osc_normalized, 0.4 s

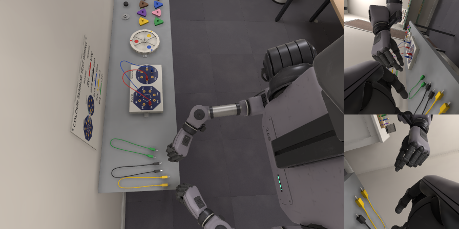R 328 -93 936, 66 18 -73, 6 96 28, 10, tips 15 29 124, 22 64 125, 5 44 74, -11 40 66, -27 38 59. L 298 66 936, 66 -16 -74, -7 96 -27, 11, tips 15 -29 124, 22 -65 125, 5 -43 74, -11 -40 66, -27 -38 59. Base. Camera 373 72 1812, -7 -37 -92, -100 5 6

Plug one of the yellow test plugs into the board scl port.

[0.075, 0.025, -0.008, -0.048, 0.439, -0.026, 0.79, 0.000, 0.000, 0.000, 0.000, 0.000, 0.000, 0.000, 0.000, 0.000, 0.000, 0.000, 0.000, 0.000, 0.000, 0.000, 0.115, -0.048, -0.013, 0.043, 0.435, 0.020, 0.77, 0.000, 0.000, 0.000, 0.000, 0.000, 0.000, 0.000, 0.000, 0.000, 0.000, 0.000, 0.000, 0.000, 0.000, 0.000, 0.000, 0.000, 0.000]
